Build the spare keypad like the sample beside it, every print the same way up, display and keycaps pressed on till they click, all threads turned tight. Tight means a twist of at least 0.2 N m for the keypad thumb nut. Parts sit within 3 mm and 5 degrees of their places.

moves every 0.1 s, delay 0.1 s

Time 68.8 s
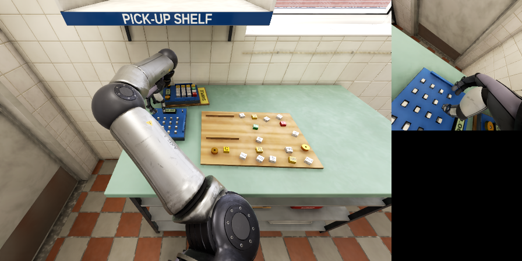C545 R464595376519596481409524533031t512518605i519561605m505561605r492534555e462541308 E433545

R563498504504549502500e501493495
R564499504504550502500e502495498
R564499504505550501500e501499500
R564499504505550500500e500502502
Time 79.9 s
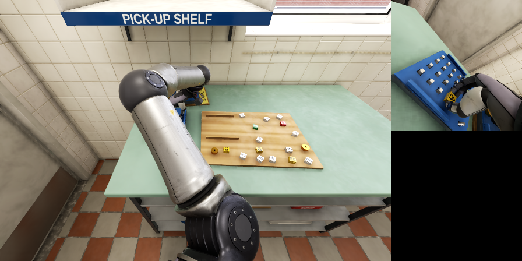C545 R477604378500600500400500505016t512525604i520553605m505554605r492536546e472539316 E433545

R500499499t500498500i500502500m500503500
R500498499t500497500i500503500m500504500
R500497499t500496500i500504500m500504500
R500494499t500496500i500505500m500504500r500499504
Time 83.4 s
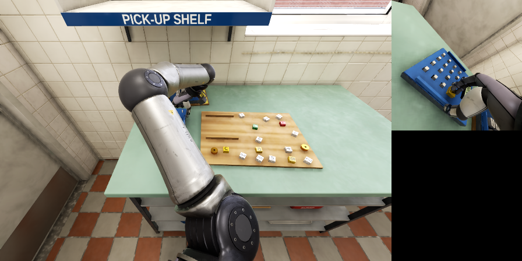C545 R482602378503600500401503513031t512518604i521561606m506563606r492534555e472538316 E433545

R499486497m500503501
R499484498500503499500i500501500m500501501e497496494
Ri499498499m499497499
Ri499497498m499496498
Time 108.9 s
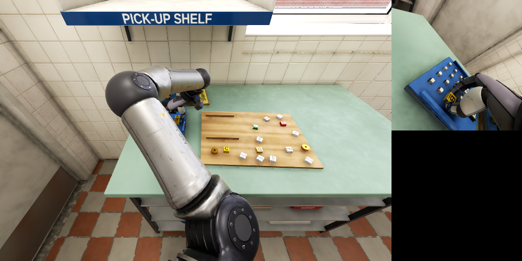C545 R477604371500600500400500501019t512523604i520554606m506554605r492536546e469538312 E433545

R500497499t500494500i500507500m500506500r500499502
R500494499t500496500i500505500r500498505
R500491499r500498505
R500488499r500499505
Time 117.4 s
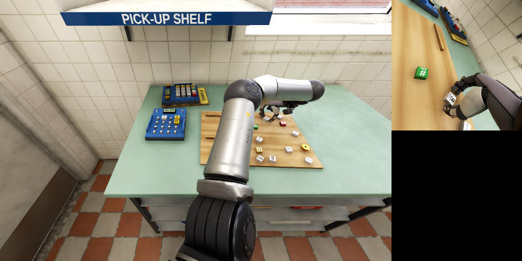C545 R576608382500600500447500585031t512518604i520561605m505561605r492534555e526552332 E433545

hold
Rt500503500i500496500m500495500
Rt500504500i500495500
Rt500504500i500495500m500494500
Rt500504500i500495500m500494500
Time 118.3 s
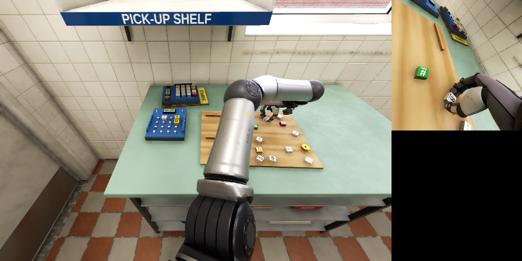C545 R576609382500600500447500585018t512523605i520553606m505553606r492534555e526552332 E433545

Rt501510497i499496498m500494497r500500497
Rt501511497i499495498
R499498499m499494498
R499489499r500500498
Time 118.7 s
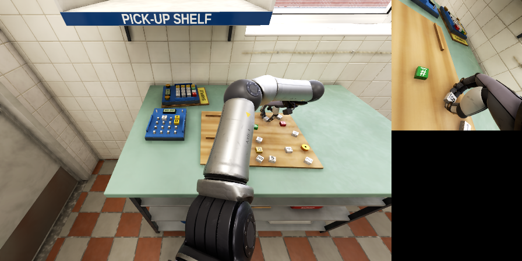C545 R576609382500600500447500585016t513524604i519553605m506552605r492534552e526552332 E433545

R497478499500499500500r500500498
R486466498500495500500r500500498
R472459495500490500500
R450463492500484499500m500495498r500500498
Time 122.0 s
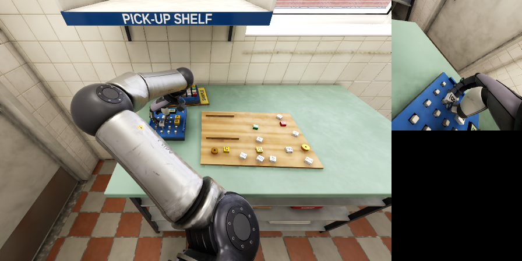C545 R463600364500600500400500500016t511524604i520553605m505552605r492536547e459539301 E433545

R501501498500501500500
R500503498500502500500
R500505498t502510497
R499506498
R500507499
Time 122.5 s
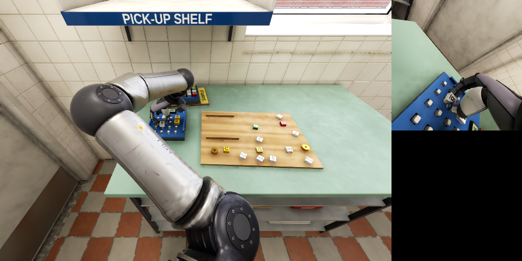C545 R463601364500600500400500502016t511524604i520553605m505552605r492536547e459539301 E433545

R500507499
hold
hold
hold
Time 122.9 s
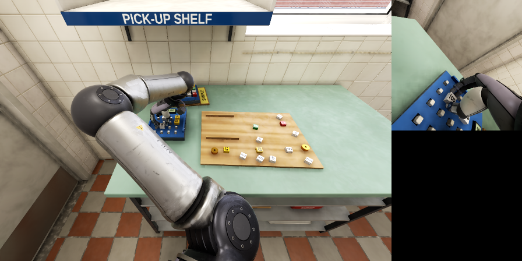C545 R463604364500600500400500502016t512524604i520553605m505552605r492536547e459540302 E433545

hold
R500500499t501508498i500497499m500496498
Rt500503500i500499500m500499500
Rt500499500i500501500m500501500
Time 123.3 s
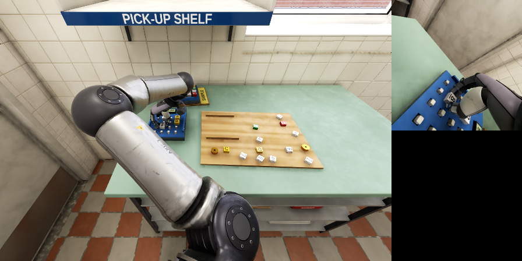C545 R463604364500600500400500502016t512524604i520553605m505552605r492536547e459540302 E433545

R500499499t500498500i500502500m500502500
R500498499t500497500i500503500m500503500
R500497499t500496500i500504500m500504500
R500494499t501496500i500505500m500506500r500499504
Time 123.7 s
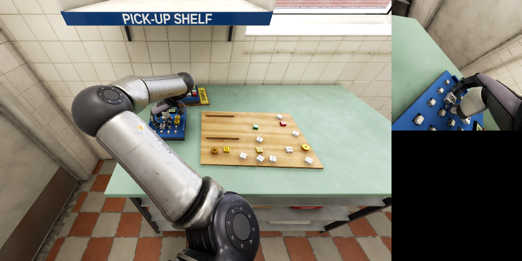C545 R463604364500600500400500502022t511521604i520556605m505556605r492536547e459540302 E433545

R500491499i500504500r500498505
R500488499i500503500r500498505
R500486499r500499504
R500489499r500500503
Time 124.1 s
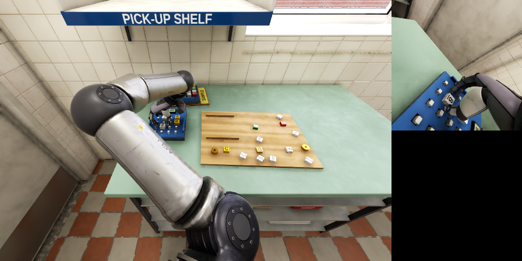C545 R463602364500600500400500502029t512518604i520560605m505561605r492534552e459539301 E433545

hold
hold
Rr500500501
hold
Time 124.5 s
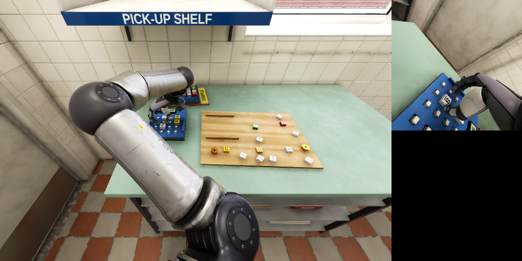C545 R463599364500600500400500502030t512518604i520561605m505561605r492534555e460538301 E433545

hold
R510500499500499498500e500504504
R519502500500498496500
R519506500500498496500
R513509500
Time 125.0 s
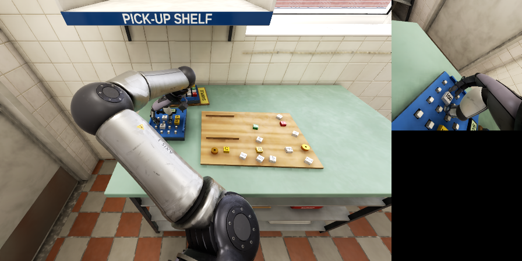C545 R467600364503600500400503501030t512518604i520561605m505561605r492534555e460539302 E433545

R506512499
R502514499
R501515499
R501518500
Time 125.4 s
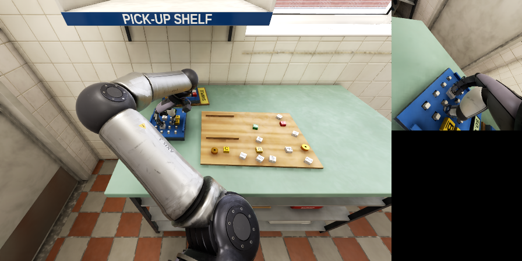C545 R468602365503600500400503500029t512518604i520560605m505560605r492534555e460539304 E433545

R501518500i500501501m500502501
Ri500502502
hold
Ri501503502m501504502
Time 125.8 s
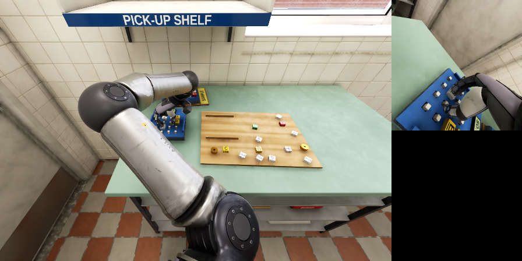C544 R467603365501600501400501500029t512518604i519559604m505559604r492534555e460539305 E433545

Ri501504502
R502517501
R502516501m501505503
R502510501i501505503
R502504501499499496500m501506503e496504499
R501503502499492496500i501505502e498505503
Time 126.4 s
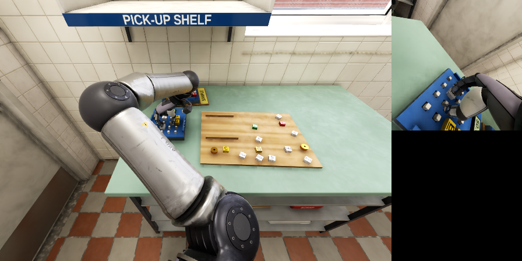C544 R468603365501600501400501500029t512518604i520560605m505560605r492534555e460539305 E433545

R500503503500485497500
R499504503500482497500
R499502502500483498500
R499494501500488498500
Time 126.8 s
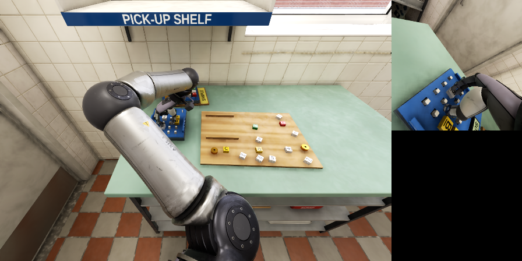C545 R468602365502600501401503489032t512518604i520562606m506562606r492534555e461540306 E433545

R499486500i500502500
R499485499i500501499
Ri500498499m500498499
Ri500497499m499497498
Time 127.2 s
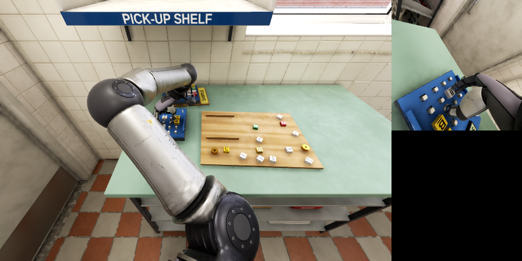C545 R468599365504600501402504479034t512518604i520564606m506565607r492534555e463539306 E433545

R500497500m499497498
hold
Rm500499500
R501498499
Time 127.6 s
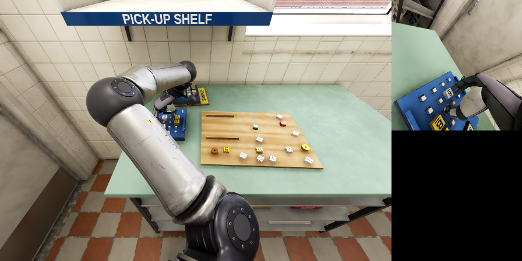C545 R468598365504600501402504478031t512518604i520562605m505562605r492534555e463538306 E433545

R506495496500501500500
R512491495500504500500
R517490496500515500500
R519492500500528500500
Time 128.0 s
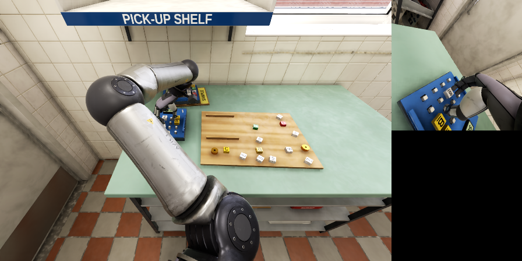C545 R470597365504600501402504481031t512518604i520562605m505561605r492534555e463537306 E433545

R522494504500543501500e497494489
R524496508500553501500e492498486
R526497510500560501500e487502484
R527498511500564500500e482507482
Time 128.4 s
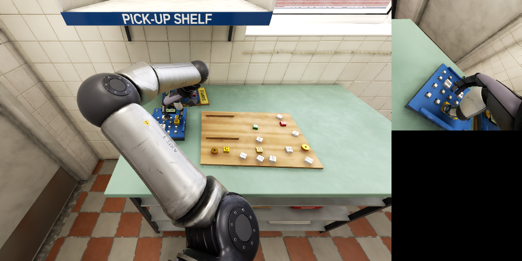C545 R477595366504600499403504524031t512518604i520562605m505561605r492534555e463535303 E433545

R527499511501567500500e478511480
R527499511501568500500e475517479
R526499509502569500500e473523478
R526499507502568500500e473528480
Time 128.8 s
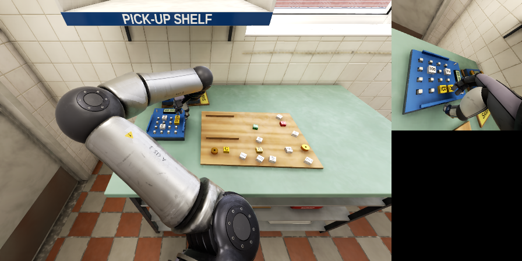C545 R486595371502600497450504586031t512518604i520562605m505561605r492534555e455539295 E433545

R525499504502567500500e474532482
R525499501502564500500e477535486
R525499496502561500500e480537490
R525498492502558500500e484538495
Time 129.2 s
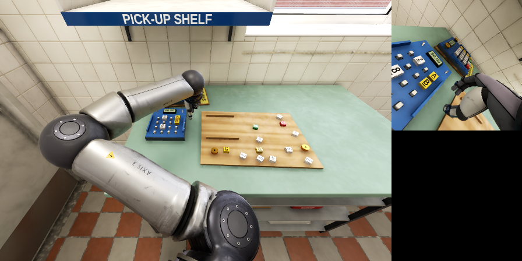C545 R493595372500600497509503600031t512518604i520562605m505561605r492534555e449547291 E433545

R525498487502554500500e487536497
R525498483502551500500e490534500
R526499477501547499500e493530501
R527499472501543499500e495527502
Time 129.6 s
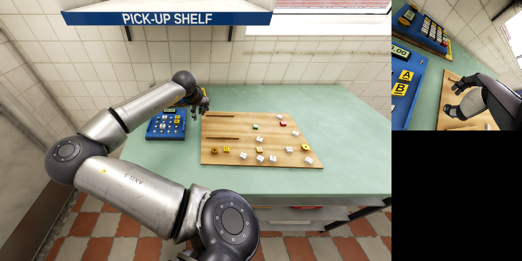C545 R501595368499600498561502579031t512518604i520562605m505561605r492534555e445558290 E433545

R529499468501540499500e497523503
R530499465501537499500e498519503
R531500462501535500500e499517504
R531501460500533500500e500516506
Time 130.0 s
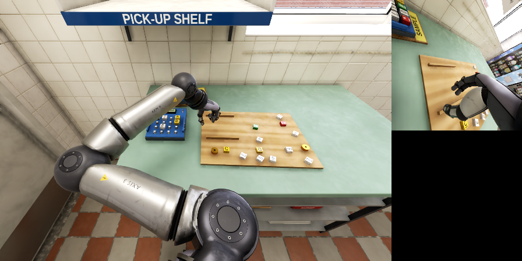C545 R511595357499600500591501542031t512518604i520562605m505561605r492534555e443566290 E433545

R531502458500533500500
R531503458500533499500
R529505460500531499500
R525507465500527499500
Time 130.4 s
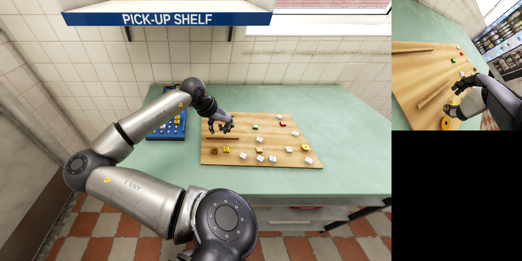C545 R520596347499600500599501513031t512518604i520562605m505561605r492534555e443570292 E433545

R518511474499519499500
R512514482500512500500
R507512490
R504507495500502500500
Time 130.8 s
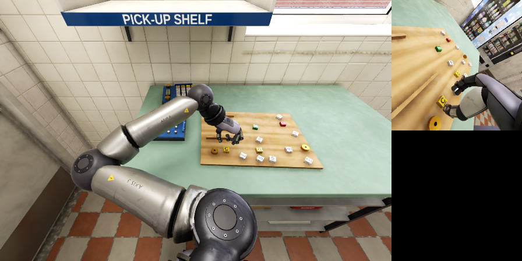C545 R525599339500600500600500492031t512518604i520562605m505561605r492534555e444573294 E433545

hold
hold
R500500499
hold
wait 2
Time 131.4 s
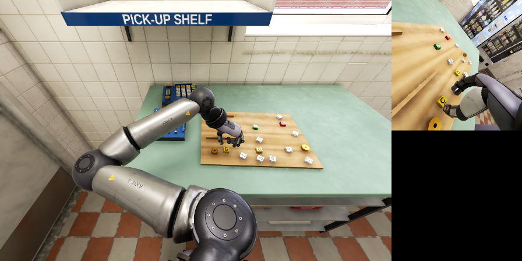C545 R526601338500600500600500491031t512518604i520562605m505561605r492534555e444574294 E433545

R499508499e499507499
R499516499500499500500
R499522499
R499522499
R500516499500499500500
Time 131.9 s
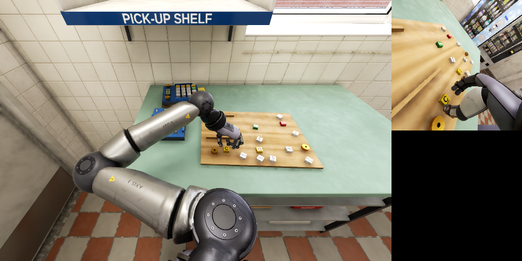C545 R526604338500600500600500492031t512518604i520562605m505561605r492534555e444575294 E433545

hold
hold
hold
hold
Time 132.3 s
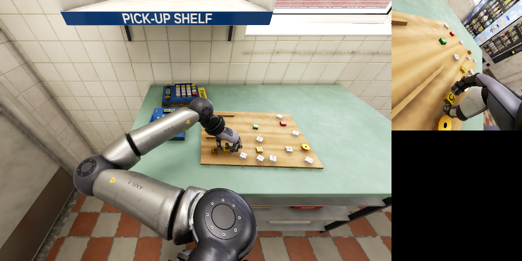C545 R526608338500600500600500493031t512518604i520562605m505561605r492534555e444577293 E433545

Rt500503500i500496500m500496500
Rt500504500i500495500m500495500
Ri500495500m500495500
Rt500503500i500495500m500495500
Rt500503500i500495500m500496500
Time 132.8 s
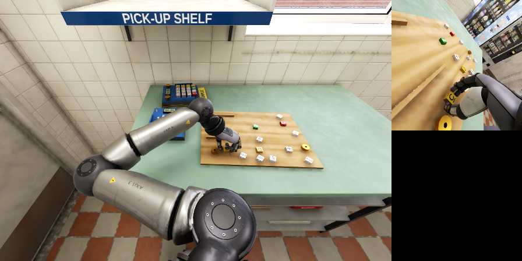C545 R526608338500600500600500493022t512521604i520556605m505556605r492534555e444577293 E433545

Rt500503500
Rt500504500
Rt501503499i499498499m500498499
Rt501507498i499496498m500496498r500500498
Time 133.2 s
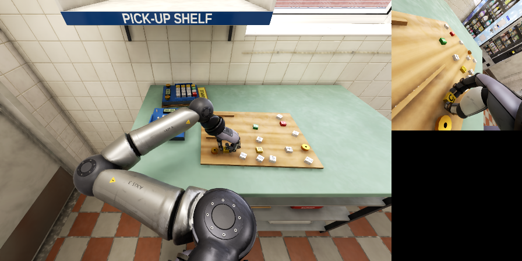C545 R526608338500600500600500493018t512523604i520553606m505553605r492534555e444577293 E433545

Rt501510497i499494498m500495498
R500498499r500500497
R499490499e501500502
R498480500t501510498m500495499r500500498
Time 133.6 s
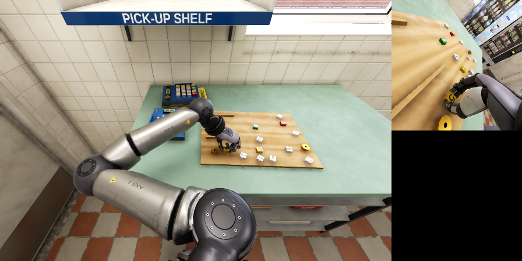C545 R526608338500600500600500493016t513524604i520552605m505552605r492534553e444577293 E433545

R490467505500499500500r500500498
R479460511
R461463521500498500500m499495498r500500498e497491492
R445472530500497500500
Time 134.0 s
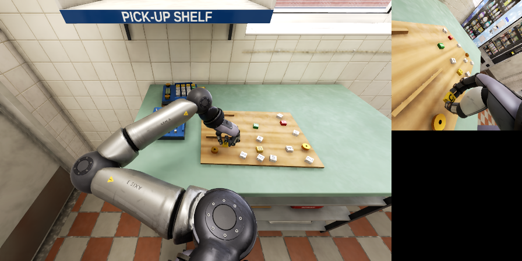C545 R523600339500600500600500493016t513524604i520552605m506552605r492534551e444573293 E433545

R433484536500496500500r500500498
R427493539500496500500e497505492
R425497540500496500500
R426500539500497500500r500501499
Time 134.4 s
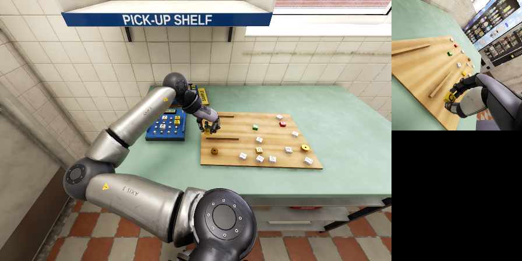C545 R505595350500600500600500497016t513524604i520552605m505552605r492534549e442574289 E433545

R432505536500497500500
R442510530501497501500e502502508
R459516521e502506506
R476518513r500501499
